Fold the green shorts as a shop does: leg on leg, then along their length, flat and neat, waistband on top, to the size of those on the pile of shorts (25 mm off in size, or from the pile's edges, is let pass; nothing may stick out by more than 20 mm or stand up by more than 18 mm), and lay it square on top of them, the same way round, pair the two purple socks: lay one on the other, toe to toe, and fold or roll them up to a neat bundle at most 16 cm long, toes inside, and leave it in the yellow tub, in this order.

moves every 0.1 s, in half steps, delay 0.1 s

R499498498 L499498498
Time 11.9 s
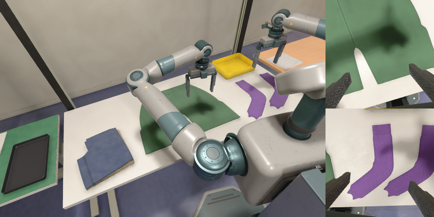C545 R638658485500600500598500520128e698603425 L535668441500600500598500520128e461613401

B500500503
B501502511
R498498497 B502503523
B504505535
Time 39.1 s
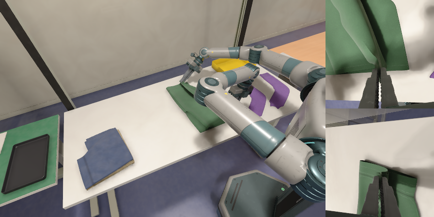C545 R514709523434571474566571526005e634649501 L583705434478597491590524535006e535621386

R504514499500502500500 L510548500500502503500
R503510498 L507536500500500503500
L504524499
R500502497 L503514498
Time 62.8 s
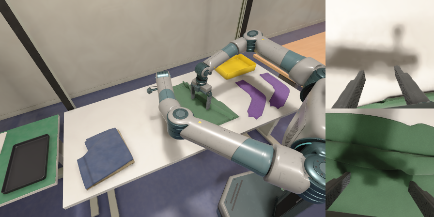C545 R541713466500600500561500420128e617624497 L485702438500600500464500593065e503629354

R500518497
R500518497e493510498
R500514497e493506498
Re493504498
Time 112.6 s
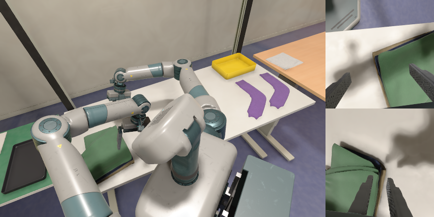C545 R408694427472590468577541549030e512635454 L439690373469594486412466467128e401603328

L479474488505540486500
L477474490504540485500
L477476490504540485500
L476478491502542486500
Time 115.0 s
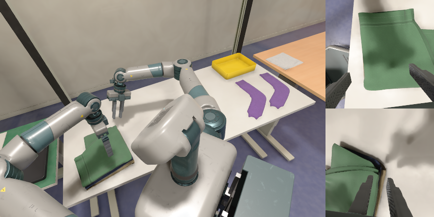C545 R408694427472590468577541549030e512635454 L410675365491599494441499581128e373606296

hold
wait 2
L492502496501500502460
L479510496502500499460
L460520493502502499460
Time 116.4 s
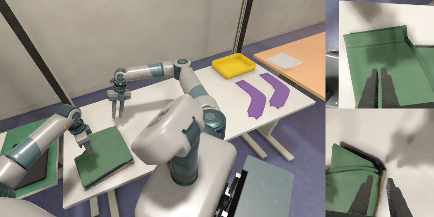C545 R408694427472590468577541549030e512635454 L388686363496600497445500583008e366616284

L417544490505502496500
L419542488504502495500
L424540489
L437532490503500498500
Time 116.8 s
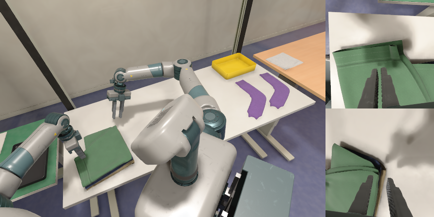C545 R408694427472590468577541549030e512635454 L375694362499600499446500584008e363622279

L454524492
L472512493
hold
hold
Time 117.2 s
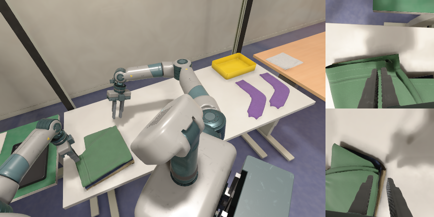C545 R408694427472590468577541549030e512635454 L366698361500600500446500584008e363626276

L500500497
hold
hold
L502502499500500500493
L502504499
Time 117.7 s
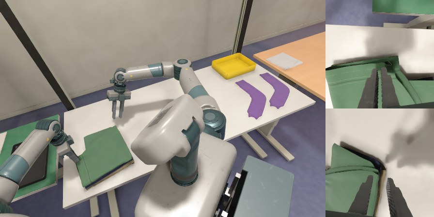C545 R408694427472590468577541548030e512635454 L366699361500600500446500584008e362626276

L500510500
L500514503
L498518504
L498520507
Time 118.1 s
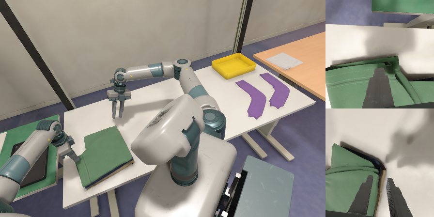C545 R408694427472590468577541548030e512635454 L366700362500600500446500584000e363627276

L496520508
L496518511
L494516512
L492516513
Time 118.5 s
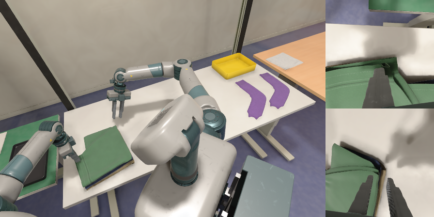C545 R408694427472590468577541549030e512635454 L365704363500600500446500584000e363629278

L490514513
L490514513
L490514513
L491512512
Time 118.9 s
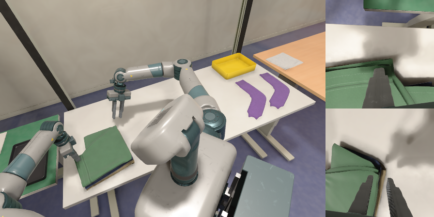C545 R408694427472590468577541549030e512635454 L363706366500600500446500584000e364631280

L493510510
L495506506
hold
hold
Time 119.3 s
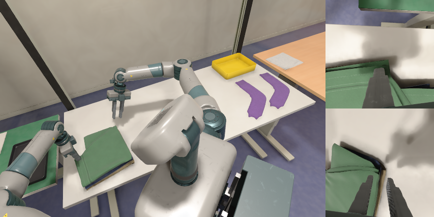C545 R408694427472590468577541549030e512635454 L362708368500600500446500584000e365632283

hold
L500506500
L498510501
L498510501
hold
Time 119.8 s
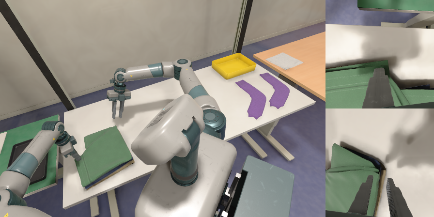C545 R408694427472590468577541549030e512635454 L362709368500600500446500584000e365632283

hold
hold
hold
hold
L499504498
L499506498
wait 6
L499508498
hold
hold
L500496497
L500484497
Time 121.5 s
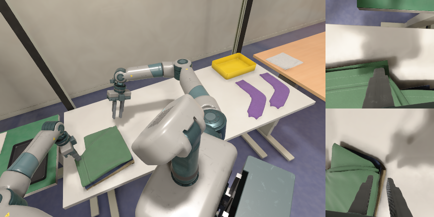C545 R408694427472590468577541549030e512635454 L362709368500600500446500584000e365633284

L502470496
L506456491
Re494500499 L511452484e496468488
R502496496 L515454476
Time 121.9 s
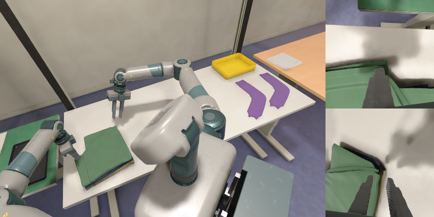C545 R408694427472590468577541548030e512635454 L362706368500600500446500584000e365631283

L521462464
L526468455
L534474445
L538480437
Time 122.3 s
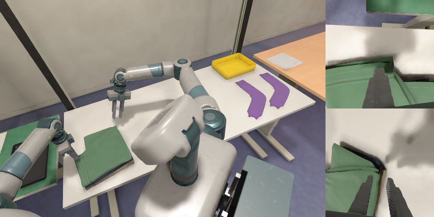C545 R408694427472590468577541548030e512635454 L364700364499600500446500584000e363626278

L536484441
L530490450
L520494467
L511498482
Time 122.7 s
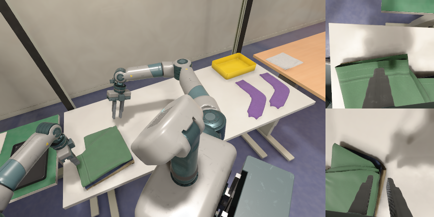C545 R408694427472590468577541549030e512635454 L370697355499600500446499584000e361624270

hold
hold
hold
L506498491
L511498484
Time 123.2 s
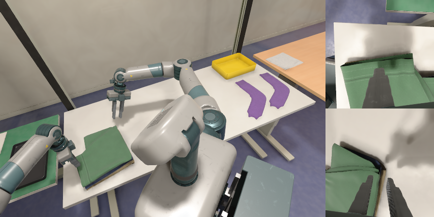C545 R408694427472590468577541548030e512635454 L371697353500600500446500584000e361624268

L518498474
L524500465
L528500457
L530502453
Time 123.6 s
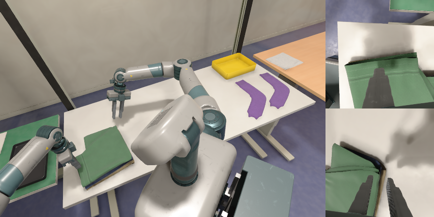C545 R408694427472590468577541549030e512635454 L374697349499600500446500584000e360624264

L530502453
L531504454
L528506457
L527508460
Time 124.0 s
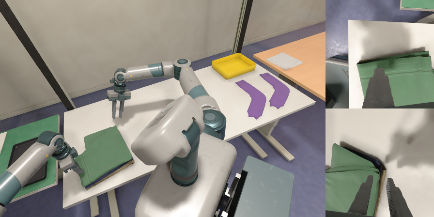C545 R408694427472590468577541548030e512635454 L378698342499600500446500584000e359625258

L524508462
L524512465
L520522467
L518532471
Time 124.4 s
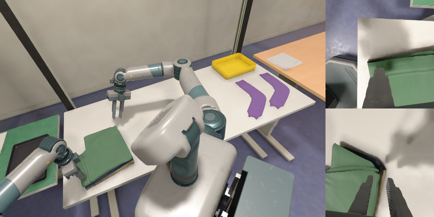C545 R408694427472590468577541548030e512635454 L381699337499600500446500584000e359625255

L515540476
L511540484
L506534491e499516498
L504524495
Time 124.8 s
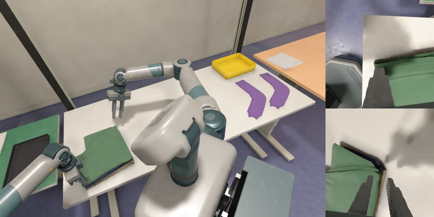C545 R408694427472590468577541549030e512635454 L384705333500600500446500584000e359629252

L502514496
hold
hold
hold
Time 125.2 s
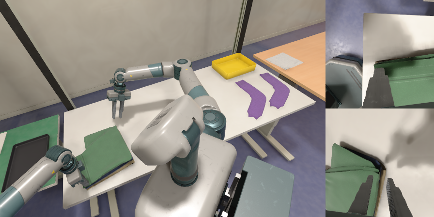C545 R408694427472590468577541549030e512635454 L384708333500600500446500584000e359630252

hold
L502500499
L502502499
L502504499
L500504497
L500504497
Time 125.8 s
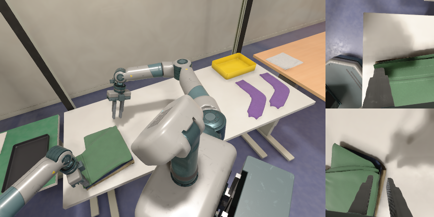C545 R408694427472590468577541549030e512635454 L384709333500600500446500584000e359630252

L500504497
L500504497
L500506497
hold
L500506497
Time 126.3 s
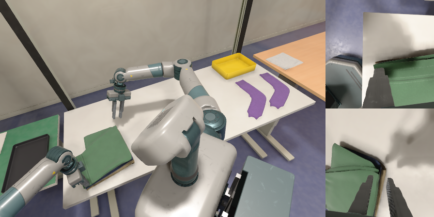C545 R408694427472590468577541549030e512635454 L384709333500600500446500584000e359631252

hold
L500506497
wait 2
L500498497
L500486497
L500466497
L502444499
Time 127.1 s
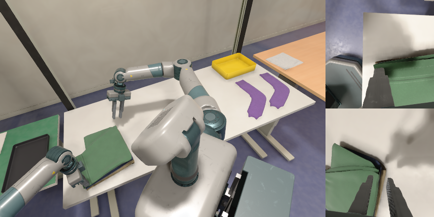C545 R408694427472590468577541548030e512635454 L384708333500600500446500584000e359630252

L504426502
L509416508498500501500
L522414523
L533418538498498504500
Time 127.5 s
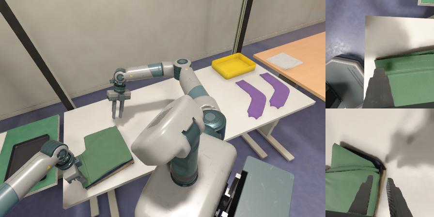C545 R408694427472590468577541549030e512635454 L385698334500600500446500584000e359625252

L546424551498498504500e512446573
L550432557496498505500
L554440559
L554446559
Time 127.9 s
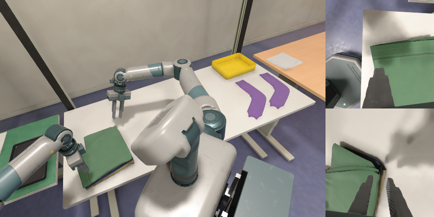C545 R408694427472590468577541549030e512635454 L391686342497600498445500583000e360617262

L553450560500498503500
L553454560
L556456565500498503500
L558460567
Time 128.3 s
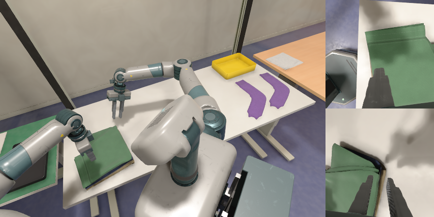C545 R408694427472590468577541549030e512635454 L401677353496600497444500583000e365609279

L563464570498498501500
L563470570
L560476567
L554482562500500503500
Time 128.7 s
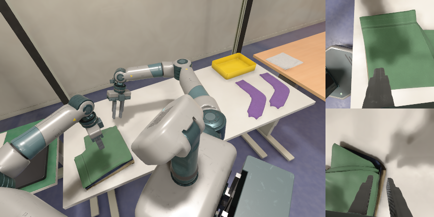C545 R408694427472590468577541549030e512635454 L409673363495600496443501582000e370606289

L543488548e536488561
L534492535e528490544
hold
L509496508
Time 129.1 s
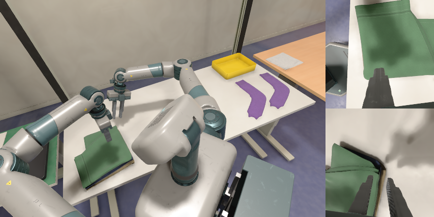C545 R408694427472590468577541549030e512635454 L416671371494600495444500583000e376604300

hold
L502498499
hold
hold
B499497497
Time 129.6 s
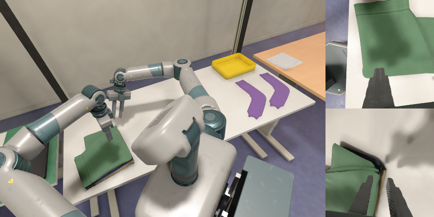C545 R408694427472590468577541549030e512635454 L417671372494600496444500583000e377604301

B495490487
B489479472
B483468457
B477458445
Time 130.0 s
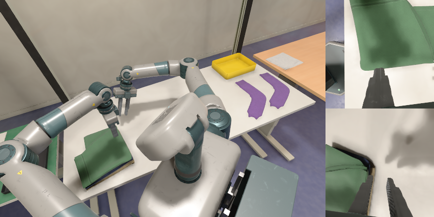C545 R420694435471591470580540545030e522635456 L426671379495600497448500585000e382604309

B473451435
B469446428
B468444424
B468445424
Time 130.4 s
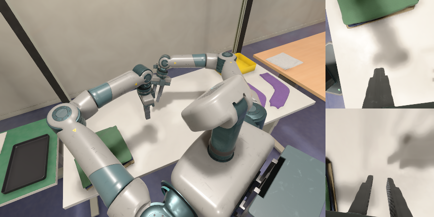C545 R481694464464590476587541526030e588635461 L474671408493600497468500595000e417603351

B470447427
R496496495502500499500 B472452434
B477459444
B482468456
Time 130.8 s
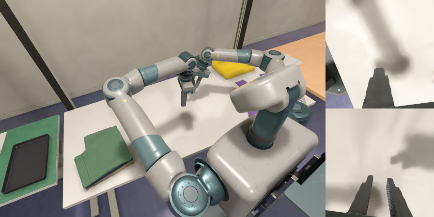C545 R531694476461590483590541510030e630635456 L515671423493600499485500599000e444603374

B489478469
B495489485
B499494496
B499491501
